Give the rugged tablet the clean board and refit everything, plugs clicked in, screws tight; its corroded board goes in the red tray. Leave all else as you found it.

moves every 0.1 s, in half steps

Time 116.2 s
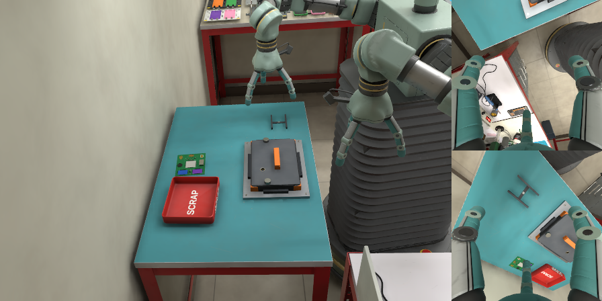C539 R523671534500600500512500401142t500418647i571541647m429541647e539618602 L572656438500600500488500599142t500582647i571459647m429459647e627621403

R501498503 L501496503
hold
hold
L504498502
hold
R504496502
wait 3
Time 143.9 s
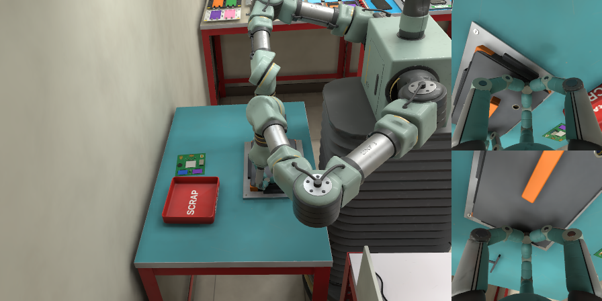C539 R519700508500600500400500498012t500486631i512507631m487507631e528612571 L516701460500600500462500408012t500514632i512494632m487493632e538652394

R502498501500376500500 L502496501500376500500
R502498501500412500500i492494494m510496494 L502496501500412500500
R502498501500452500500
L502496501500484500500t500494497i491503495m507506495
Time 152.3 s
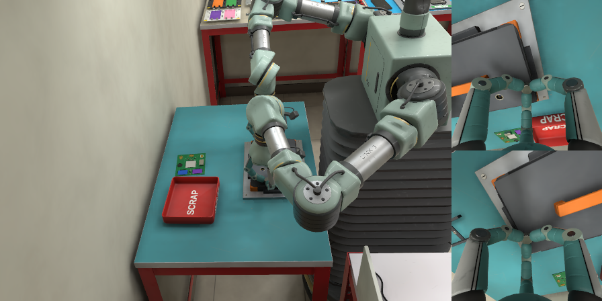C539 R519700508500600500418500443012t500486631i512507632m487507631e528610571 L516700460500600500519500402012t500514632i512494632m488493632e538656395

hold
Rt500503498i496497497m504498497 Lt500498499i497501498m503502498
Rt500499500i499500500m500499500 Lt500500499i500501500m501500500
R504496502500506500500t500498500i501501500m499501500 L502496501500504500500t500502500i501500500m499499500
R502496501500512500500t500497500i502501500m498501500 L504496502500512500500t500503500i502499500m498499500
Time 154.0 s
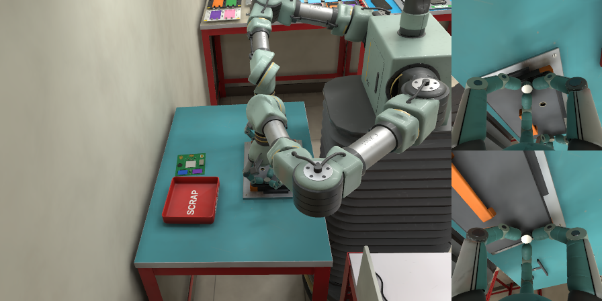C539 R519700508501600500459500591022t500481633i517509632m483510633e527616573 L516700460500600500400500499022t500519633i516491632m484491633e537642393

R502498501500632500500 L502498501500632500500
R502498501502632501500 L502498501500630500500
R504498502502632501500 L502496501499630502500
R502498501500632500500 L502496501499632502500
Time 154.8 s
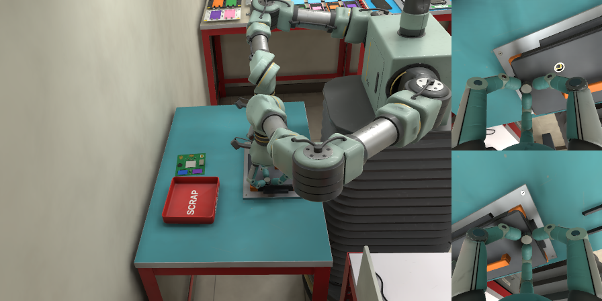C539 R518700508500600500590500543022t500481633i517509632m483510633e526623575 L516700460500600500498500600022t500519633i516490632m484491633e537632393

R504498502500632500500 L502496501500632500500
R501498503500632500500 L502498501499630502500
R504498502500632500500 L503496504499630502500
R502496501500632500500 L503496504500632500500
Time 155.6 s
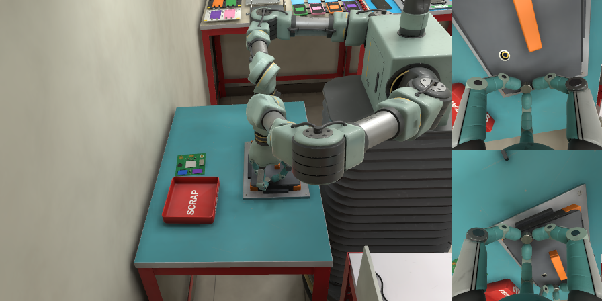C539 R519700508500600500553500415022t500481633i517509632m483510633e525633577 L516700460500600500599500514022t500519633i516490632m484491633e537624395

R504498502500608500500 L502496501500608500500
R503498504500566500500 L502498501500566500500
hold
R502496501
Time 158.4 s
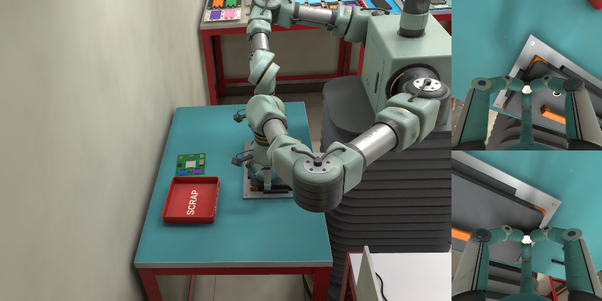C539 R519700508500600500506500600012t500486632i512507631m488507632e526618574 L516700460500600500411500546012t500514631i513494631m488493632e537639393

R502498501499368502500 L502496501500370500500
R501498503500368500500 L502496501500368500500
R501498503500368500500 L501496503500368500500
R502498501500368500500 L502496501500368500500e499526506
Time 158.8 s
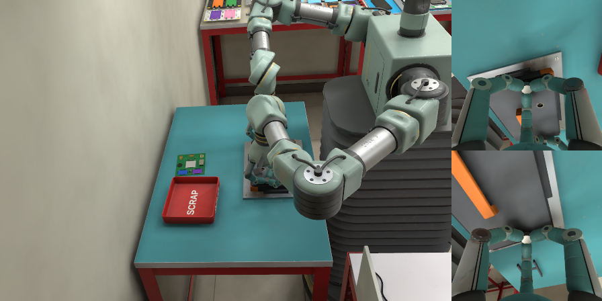C539 R519700508500600500434500575012t500486632i512507631m488507632e527615572 L516700460500600500404500470012t500514631i512493631m488493632e537645393

R504498502500368500500 L502496501500368500500
R504498502500368500500 L502496501500368500500
R502498501500368500500 L504498502500368500500
R501498503500368500500 L504498502500368500500
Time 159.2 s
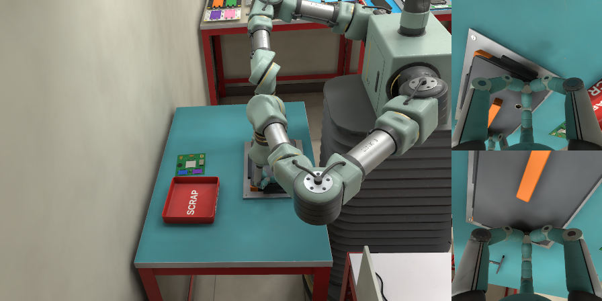C539 R519700508500600500400500507012t500486632i512507631m488507632e527612571 L516700459500600500453500412012t500514631i512493631m488493632e538649393

R502498501500368500500 L501498503501370498500
R502498501500376500500i492493494m509496494 L501498503501376498500
R504496502500412500500 L502496501500412500500
hold
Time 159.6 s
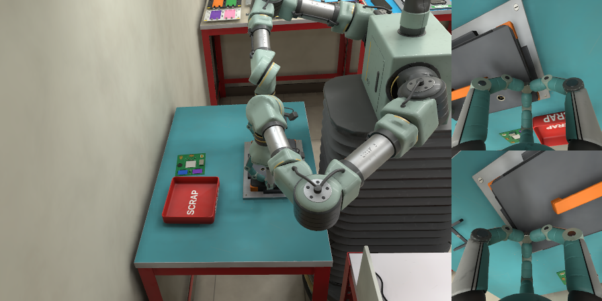C539 R519700508500600500414500449012t500486632i513507632m488507632e528610570 L516700460500600500512500401012t500514631i512493631m488493632e538655395

R503494504500484500500 L504494502500484500500
R502494501t500504497i495495496m506497496 L502494501500496500500
R502494501
hold
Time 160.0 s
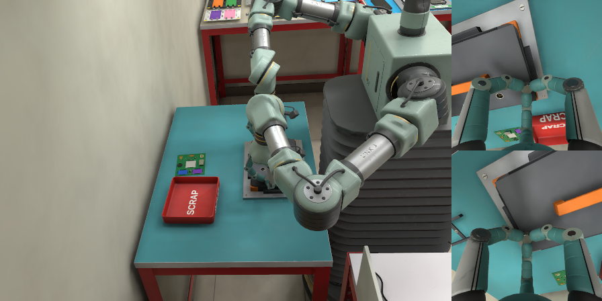C539 R519699508500600500418500443013t500486632i513506632m488507632e528609570 L516700459500600500519500402012t500514631i512493631m488493632e538655395

hold
hold
R502500501t500502498i497498498m503499498 L503498504t500497499i496501498m505503497
R502502501t500501500i499500500m501500500 L503500504t500499500i499500500m501500500
Rt500499500i501501500m499501500 L503502504t500502500i501499500m499499500
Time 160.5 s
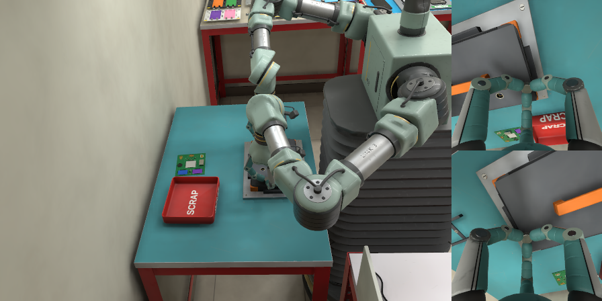C539 R518699508500600500418500443014t500485632i514507632m488508632e528610570 L516700460500600500519500402013t500515632i513493632m487493633e538655395

Rt500497500i502501500m498501500 L502500501t500503500i502499500m498499500
Rt500496500i503502500m497502500 Lt500504499i503498499m497499499
Rt500496500i504502500m496502500 Li503498500m497498500
Ri503502500 Lt500502500m497498500
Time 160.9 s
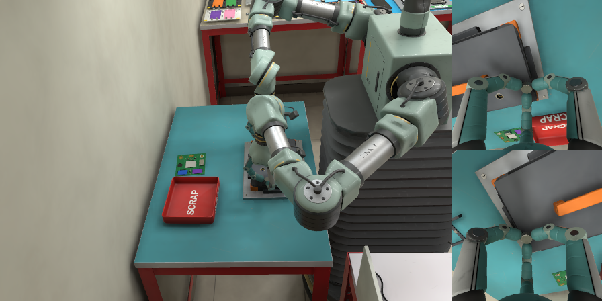C539 R518700508500600500418500443021t500481632i516509632m485509632e528610570 L516700460500600500519500402020t500519631i516491631m484491632e538655395

R503498504t500498500 Lt500502501i502499501
Rm498501500 Lm498499500
Lt500501501i501499501
R502490501t500495500i504503500m495503500 L504484497500504500500t500508501i507495501m493496500
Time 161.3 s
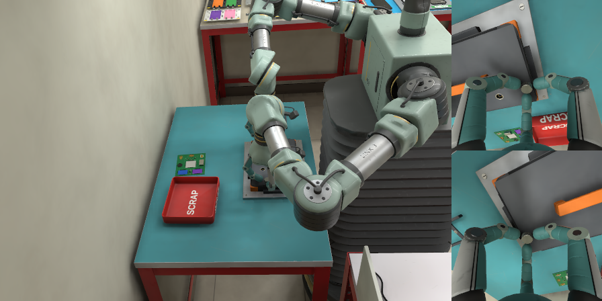C539 R519700508500600500418500443025t500479632i518510632m482511632e528610570 L516700460500600500519500402025t500521632i517490632m482490633e538655395

R502478501 L505458491500512500500t500513504i514491506m486492506
R504460488500510500500 L507442468500536500500t500516507i514492507m486492507
R509444469500528500500 L509446437500568500500m491495505
R515444436500554500500 L514458411500596500500t500505503
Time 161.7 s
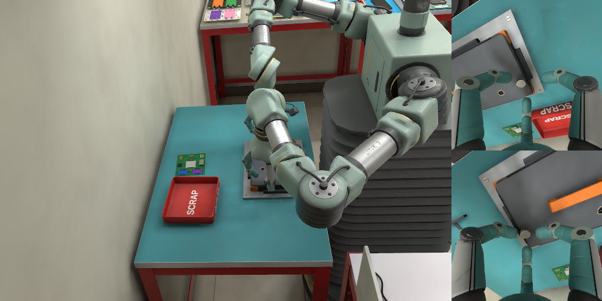C539 R519696507500600500416500446034t500475632i522512632m478513632e529607569 L516694456500600500507500400054t500535638i530482638m469482638e540649390

R520458404500580500500 L515468395500612500500
R521478396500588500500 L517472392499616502500
R520490409500580500500 L516474394499616502500
R516494438500556500500 L515476404497606501500
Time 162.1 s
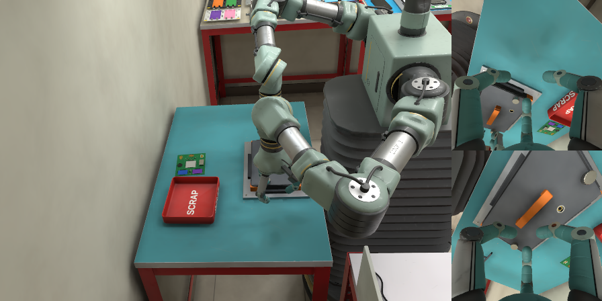C539 R522690490500600501400500491035t500474632i522512632m478513632e529605555 L519688436500600501439500421059t500537639i532481640m468481639e554640377

R508496471497530501500 L512478423498590499500
R505496491497512501500 L508484448498564499500
L505490473
hold
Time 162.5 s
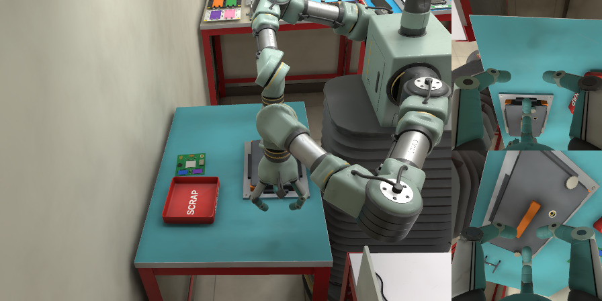C539 R523689486500600500400500505035t500474632i522512632m478513632e529606552 L520686425500600500412500453059t500538639i532481640m468481639e563636371

hold
hold
hold
hold
R504512497 Le497512501
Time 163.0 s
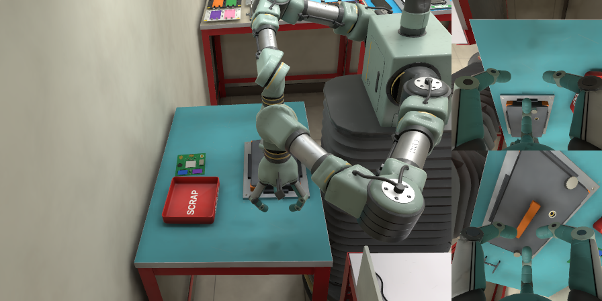C539 R523689486500600500400500505035t500474632i522512632m478513632e529606552 L520686425500600500411500454059t500538639i532481640m468481639e564636371

R505526491500502500500
R505540487
R503540486
R502540492
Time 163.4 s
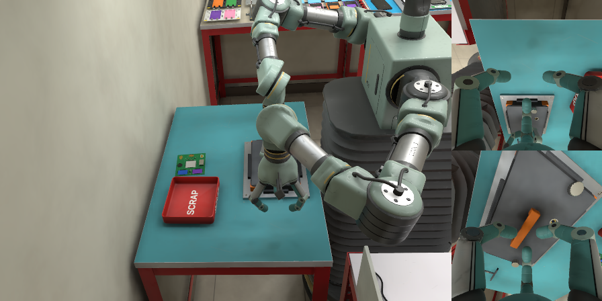C539 R523696483500600500400500506035t500474632i522512632m478513632e528610549 L520686425500600500411500454059t500538639i532481640m468481639e563638371

R504536497
R504526502
R504516502
R504508502
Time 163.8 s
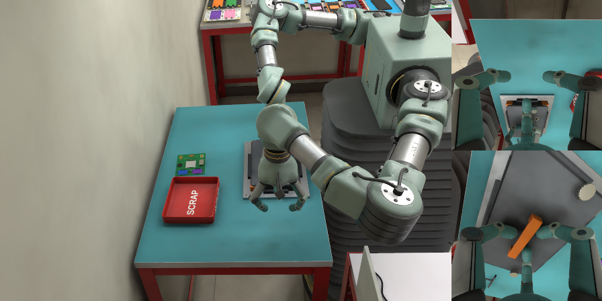C539 R523701483500600500400500506035t500474632i522512632m478513632e527614548 L520686425500600500411500454059t500538639i532481640m468481639e563638371

hold
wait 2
Rt500506500i493496500m507496500
R504498502i491495500m509495500
Ri496498500m504497500
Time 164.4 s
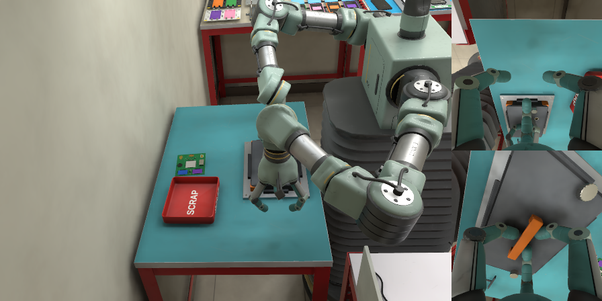C539 R523701483500600500400500506025t500479632i517510632m483510632e527614548 L520686425500600500411500454059t500538639i532481640m468481639e563638371

Rt500503500i496498500m504497500
hold
R504500502t500503500
Rt500499500i499499500m501499500
R504502502t500501499i497498498m503498498
Rt500503498i494496496m506496496
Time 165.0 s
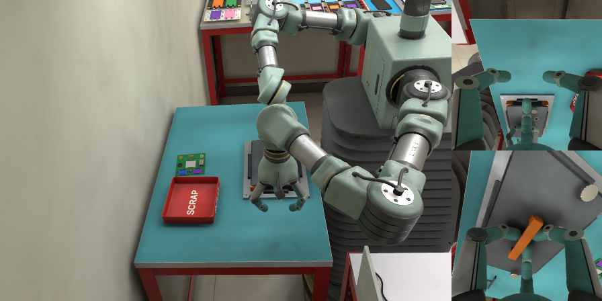C539 R523701483500600500400500506018t500481632i514508632m486508632e527614548 L520686425500600500411500454059t500538639i532481640m468481639e563638371

R504504502t500504498i494496496m506496496
Rt500505498i494496496m506496496
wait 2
R502498501 Lt500508508i508496507m492496508
R501496503 Lt500517508i515491507m485491508
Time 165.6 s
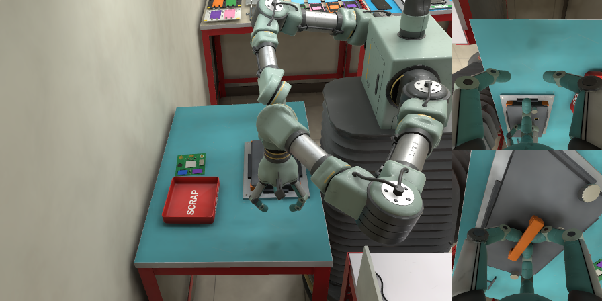C539 R524702483500600500400500506013t500483631i511508630m489508630e527615548 L520686425500600500411500454063t500540641i534480642m466480641e563638371

R501494503 Lt500518505i515491505m485491505
R502492501 Lm490494501
R502490501
R502490501 Li502499500
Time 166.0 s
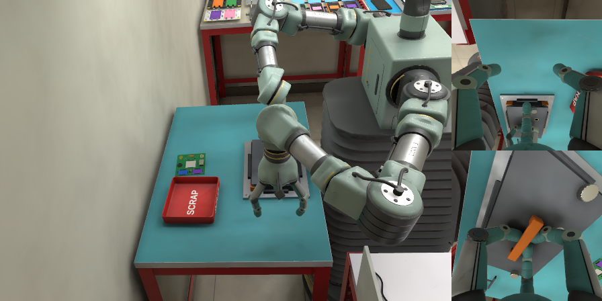C539 R523701483500600500400500506012t500483631i510507630m489507630e527614548 L520686425500600500411500454097t500557647i549472647m451472646e563638371

R504488502
R504488502
R504488502
R501488503
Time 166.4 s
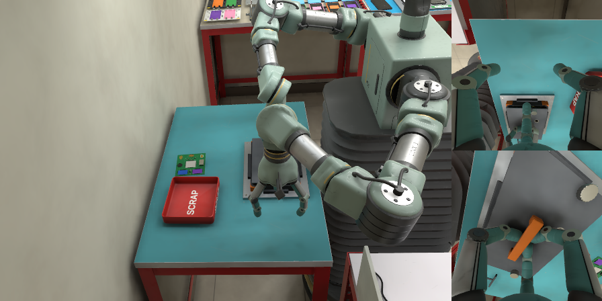C539 R524700483500600500400500506012t500483631i510507630m489507630e527613548 L520686425500600500411500454098t500557646i549471647m450471646e563638371

R501490503
hold
hold
hold
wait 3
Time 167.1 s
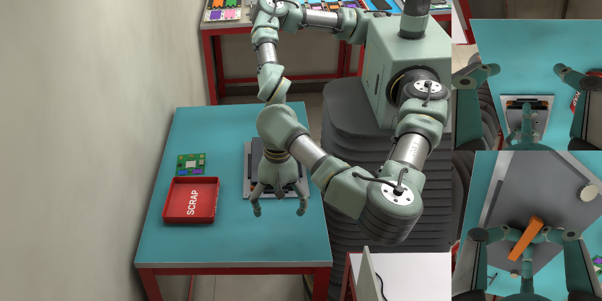C539 R523699483500600500400500506012t500483631i510507630m489507630e527613548 L520686425500600500411500454099t500557646i549471647m450471646e563638371

R503472511 Lt500508500i507496500m493496500
R506452528 Lt500516500i514492500m486492500
R512452573 Lt500523500i520488500m480489500
R519470617
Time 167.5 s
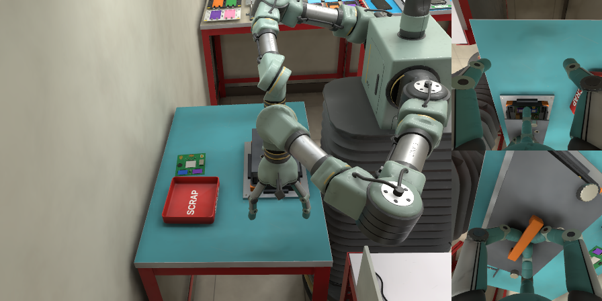C539 R524693490500600500400500506012t500483631i510507630m490507630e528609553 L520686425500600500411500454138t500578647i567461647m433462647e563638371

R522486650 Lt500509499
R523494662
R524496665
R525498663500498500500
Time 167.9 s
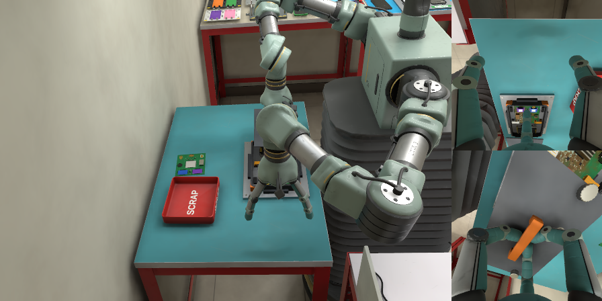C539 R528692517500600499400500506012t500483631i510507630m490507630e532605578 L520686425500600500411500454142t500583646i571459647m429459647e563638371

R526502661 Lt500500501
R525510654
R521532621
R515556582503500499500 Lt500499500
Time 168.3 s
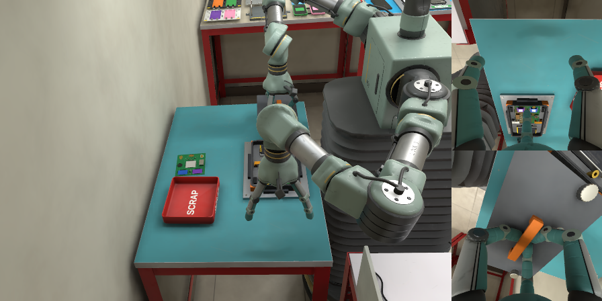C539 R531695541500600499400500505012t500483631i510507630m490507630e541606603 L520685425500600500411500454142t500583647i571459647m429459647e564638371

R509560540
R503550515
R503534504
R502526501
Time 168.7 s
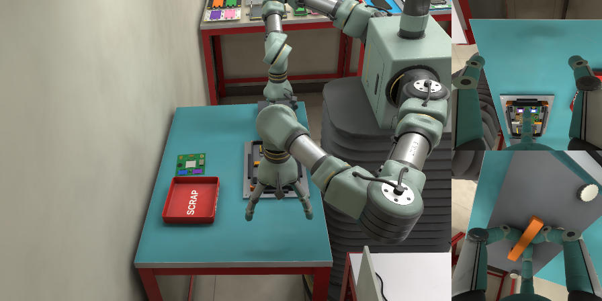C539 R532704544500600500400500505012t500483631i510507630m490507630e540612606 L520686425500600500411500454142t500582647i571459647m429459647e564638371

R502518501
R502514501
R502508501
R502506501
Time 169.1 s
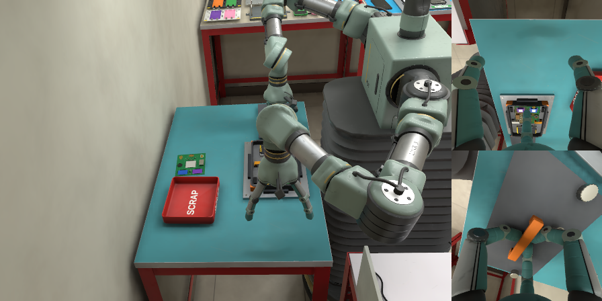C539 R532707544500600500400500505012t500483631i510507630m490507630e539614606 L520686425500600500411500454142t500582647i571459647m429459647e564638371

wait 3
Ri497497498m503497498
R502500501t500497501i504501501m496501501
R502496501t500490503i511505502m489505502
R502494501t500488503i514507502m487506502
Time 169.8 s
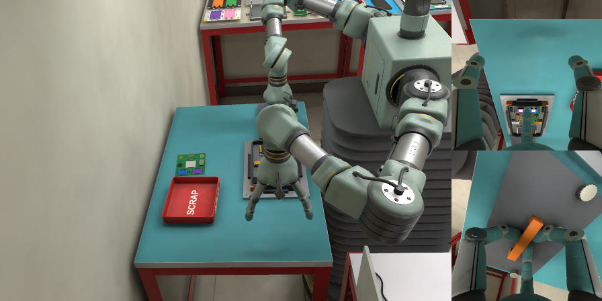C539 R531707544500600500400500505018t500481631i513509631m487509631e539614606 L520686425500600500411500454142t500582647i571459647m429459647e564638371

R504490502t500489503i513506502m487506502
R504488502t500492502m493504501
R504486502t500495501i502501500m497501500
R502486501t500500499
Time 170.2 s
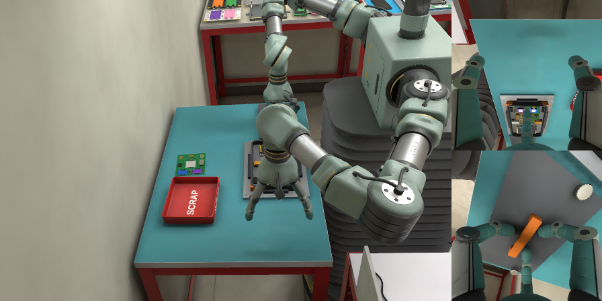C539 R532705544500600500400500505043t500469634i525514632m475514632e540613606 L520686425500600500411500454142t500582647i571459647m429459647e564638371

Rt500502499i499500500m501500500
Rt500503499
hold
hold
R504484502t500505500i496497500m504497500 L503498508
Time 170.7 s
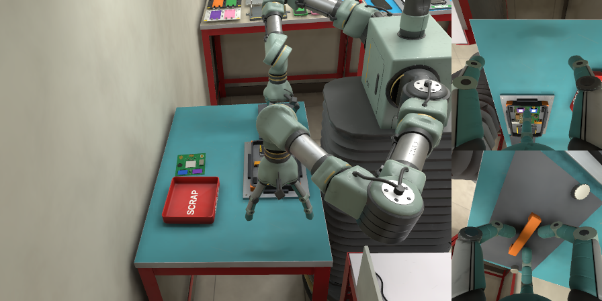C539 R531704544500600500400500505040t500472632i524514632m476514632e540612606 L520686425500600500411500454142t500582647i571459647m429459647e564638371

R502470501500502500500 L503500513
R501452489500520500500t500504500i496497500m504497500 L503504520
R498444477500542500500t500503500i496498500m504498500e504468484 L503506524
R496452460500570500500i496498500m504498500e490480470 L502506530
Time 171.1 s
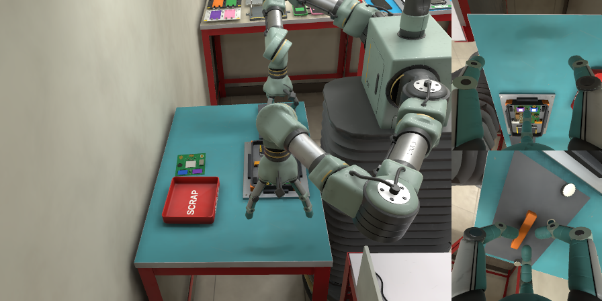C539 R531698543500600500401500515029t500477632i520511632m480511633e541609605 L520686427500600500411500454142t500582647i571459647m429459647e562638372

R493470447500592500500t500503500e479492458 L502508535
R493484438500606500500t500499500i499500500m501500500 L503510542500502500500
R492492436500610500500t500501499i497498498m503498498 L503512547
R494492436499612502500t500502500i499500500m501500500 L505512547
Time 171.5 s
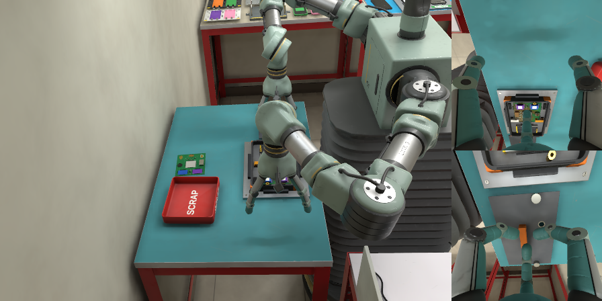C539 R530694533500600500425500566024t500478632i517510632m483510632e537608597 L520689434500600500411500455142t500582647i571459647m429459647e557640375

R493494438499612502500t500502499i498499499m502499499 L505512547
R493494438499612502500t500503499i496498498m504497498 L504510545
R494494436500612500500t500501500i500499500m500499500 L503510542
R492494436500612500500t500500501i502501501m498501501 L501508537
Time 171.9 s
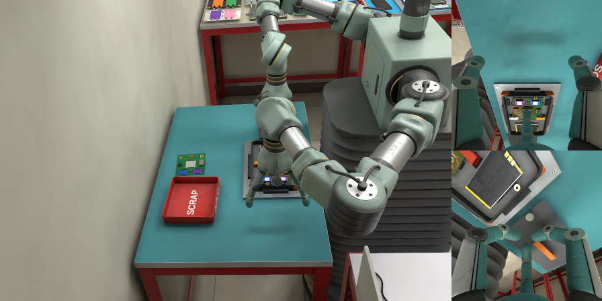C539 R528693522500600500482500598018t500481631i514508631m486508631e532611588 L521691441500600500411500455142t500582647i571459647m429459647e551641379

R492494436500612500500 L502508530
R493494438499612502500 L502504526
R493492438499612502500 L503506521
R493494438499612502500 L503522515
